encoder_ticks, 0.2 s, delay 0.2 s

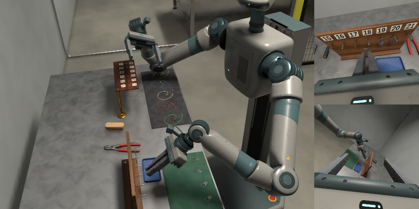R joints 43 35 -1 122 -76 80 -38, 531 -145 362, 21 95 -21, 92 -12 38, 128. L joints 41 45 -33 120 -140 78 33, 693 265 114, 72 -19 -67, -25 -97 1, 11. Torso joints 695. Camera 944 1062 1067, -28 -75 -60, -92 39 -5
2537,2444,2036,3440,1182,2953,1616,128,2510,2565,1667,3413,455,2940,2424,11,695

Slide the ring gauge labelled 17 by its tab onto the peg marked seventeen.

2537,2444,2036,3440,1182,2953,1616,128,2505,2591,1684,3372,487,2898,2385,7,695
